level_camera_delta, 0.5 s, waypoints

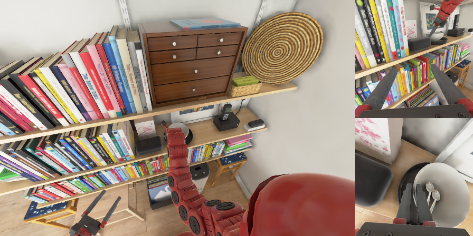R -54 690 545, -16 80 58, 84 -20 50, 9. L -322 704 185, 32 15 93, 95 -2 -33, 80. Camera 761, 0 69 72, 100 0 0

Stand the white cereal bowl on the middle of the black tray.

R500508499500500500515 L500500500500500500500
